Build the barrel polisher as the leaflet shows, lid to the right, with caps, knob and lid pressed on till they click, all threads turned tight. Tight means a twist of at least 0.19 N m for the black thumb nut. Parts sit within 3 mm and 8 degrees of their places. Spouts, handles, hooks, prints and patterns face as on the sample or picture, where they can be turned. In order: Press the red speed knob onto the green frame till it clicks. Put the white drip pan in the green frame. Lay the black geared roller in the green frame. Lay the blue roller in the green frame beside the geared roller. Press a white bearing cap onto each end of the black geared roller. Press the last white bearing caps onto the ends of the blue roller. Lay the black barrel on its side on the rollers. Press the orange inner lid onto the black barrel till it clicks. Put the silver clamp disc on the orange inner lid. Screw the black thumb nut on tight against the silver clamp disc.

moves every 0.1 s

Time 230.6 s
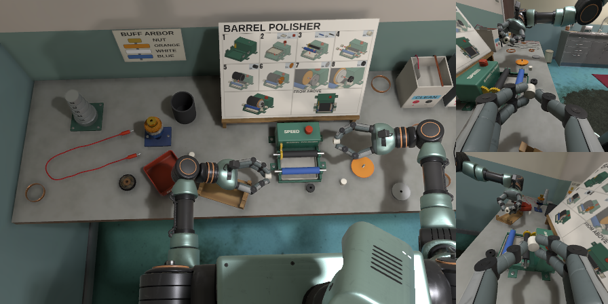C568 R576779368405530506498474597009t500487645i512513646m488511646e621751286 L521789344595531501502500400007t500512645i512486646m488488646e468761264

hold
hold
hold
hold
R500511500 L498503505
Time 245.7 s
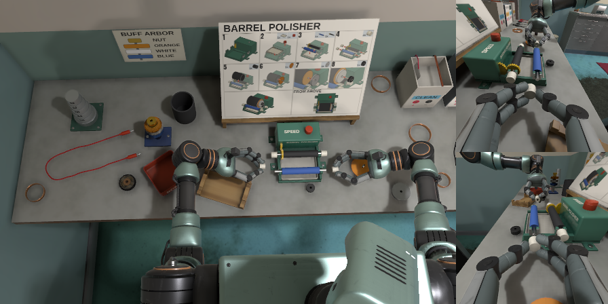C568 R579803355406533497495498600008t500489645i512514646m488513646e618752285 L519801356590543502503498400008t500513645i512486646m488488646e468759277

R496501500496504504500 L515508489503501485500
R498500499499501501500 L509506492502501490500
R499499499 L505503496501500495500
hold
hold
hold
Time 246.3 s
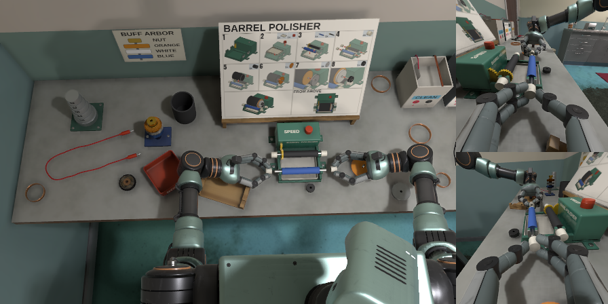C568 R579804355405531498498500600008t500489645i512514646m488513646e617752285 L523803354595531502502500400008t500513645i512486646m488488646e469759277

hold
R497500498500500501500 L501501499
R493501497 L504503498500501500500
R490501498500500501500 L508502498
R488500498 L510500499
R490499499 L509499499
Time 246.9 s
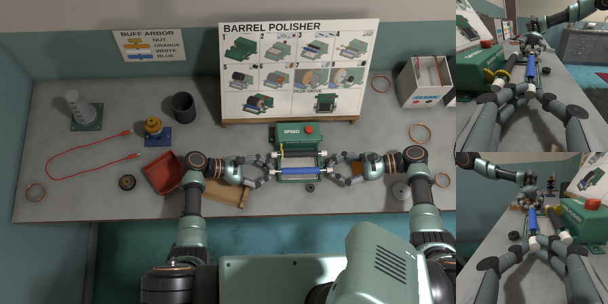C568 R575804354404530498498500600008t500489645i512514646m488513646e615753285 L526805353595531501501500400008t500513645i512486646m488488646e471759278

R492499499 L507499499
R495499499
L501499499
hold
hold
Rt500510496i500491496m500492497 L500499499500500499500t500492497i500507498m500506498
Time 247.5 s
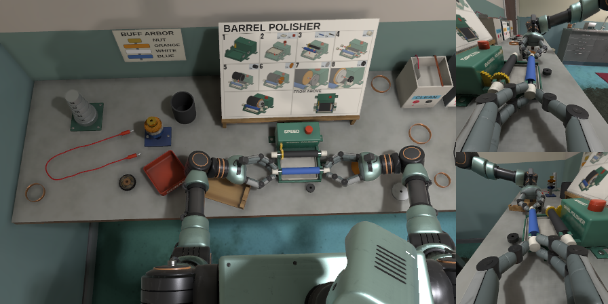C568 R573804354405530498498500600008t500489645i512514646m488513646e614754284 L528805353595531501501500400008t500513645i512486646m488488646e473759278

Rt500503499i500497499m500497499 Lt500497499i500502499m500502499
Rt500499500i500501500m500501500 Lt500501500i500499500m500499500
Rt500498500i500502500m500502500 Lt500502500i500498500m500498500
Rt500497500i500503500m500503500 Lt500503500i500497500m500497500
Rt500496500i500504500m500504500 Lt500504500i500496500m500496500
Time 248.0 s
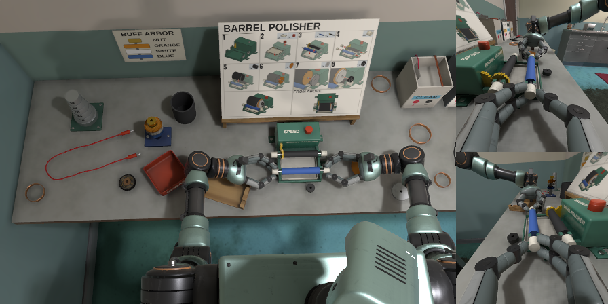C568 R573804354405530498498500600013t500486645i512516646m488516646e614754284 L528805353595530501501500400013t500515645i512484646m488486646e473759278

Rt500494500i500505500m500505500 Lt500505500i500494500m500494500
Ri500502500 Li500497500
Rm500501500 Li500499500m500497500
Lm500499500
R501499499 L498499499t500501500
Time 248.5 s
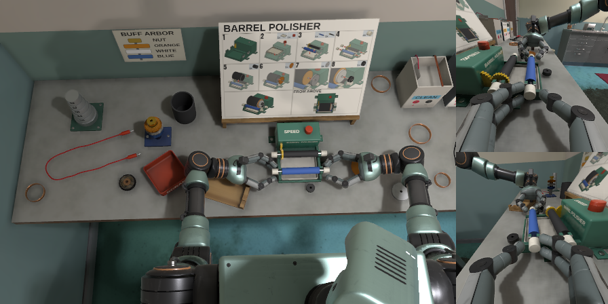C568 R573804354405530498498500600022t500480645i512519646m488520646e614754284 L528805353595530501501500400022t500520645i512480646m488481646e473759278

R509498499 L491498499
R516497500t500504500i500497500m500497500 L484497499t500496500i500503500m500504500
R512498503t500505500i500496500m500496500 L488498502t500495500i500504500m500505500
R504499505t500505500m500496500 L496499504
R498499503t500505500i500496500m500496500 L500499504t500495500i500504500m500505500
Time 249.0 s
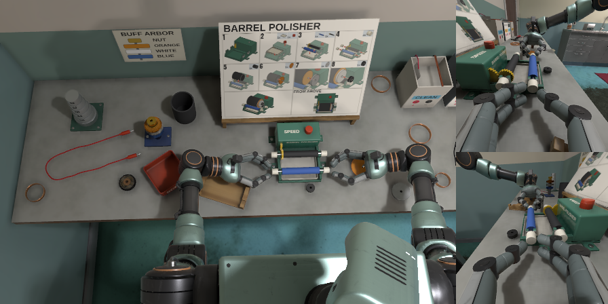C568 R578804356404529498498500600014t500485645i512516646m488516646e616752287 L524804355595530501501500400014t500516645i512484646m488485647e470759279

Rt500505500i500496500m500496500 L501499501t500495500i500504500m500505500
R498499498t500505500i500496500m500496500 L502499499t500495500i500504500m500505500
R498499498t500505500i500496500m500496500 Lt500495500i500504500m500505500
R497499499t500505500i500496500m500496500 L501499498t500495500i500504500m500505500
R497499499t500505500i500496500m500496500 L502499499t500495500i500504500m500505500
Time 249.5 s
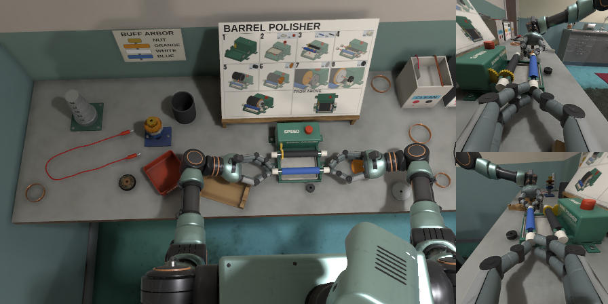C568 R576804356405530498498500600002t500491646i512510646m488510646e616752287 L524804355595530501501500400001t500509646i512489646m488492647e470758279

R494499499t500501500i500496500m500495500 L506499500t500501500i500504500m500505500
R490499500t500500499i500496500m500495500 L510499501t500501500i500504500
R488499501t500499500i500496500m500495500 L511499501i500504500
R487499501t500512495i500493497m500493497 L513498501t500488495i500507497m500507496
R484499501t500522489i500484492m500486492 L516498501t500478489i500516492m500515492
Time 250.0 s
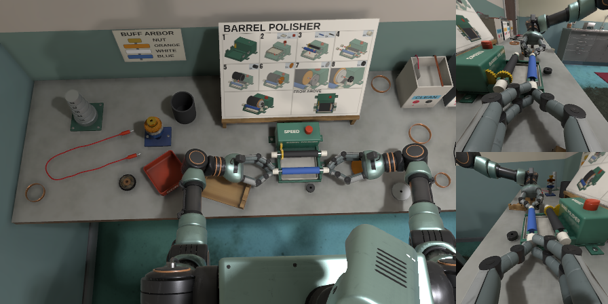C568 R575804355405531498497500600000t500492644i512508647m488506647e615753286 L526804354595531501501500400000t500509644i512491647m488496647e471758280

R481499501t500530482i500477487m500478487 L518499502t500470482i500523487m500522487
R481499502500501502500t500529482m500478487 L518499502
hold
Lt500472483
hold
